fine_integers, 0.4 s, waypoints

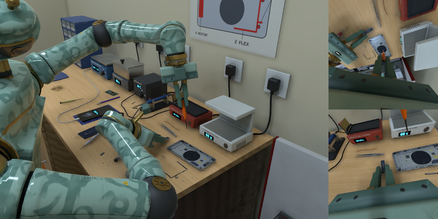R 536 106 27, 74 36 -57, 44 -90 1, 12. L 615 91 156, 6 -29 -95, 98 -18 11, 10. Base. Camera 346 -630 529, 24 85 -46, 96 -28 -2
53609,10624,2700,-25477,-6041,-13414,1219,61467,9120,15613,22162,18207,-2098,964,0,0,0

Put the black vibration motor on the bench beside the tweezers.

53612,10609,2710,-25479,-6040,-13407,855,61568,9131,15784,20416,19597,-2435,0,5,5,3
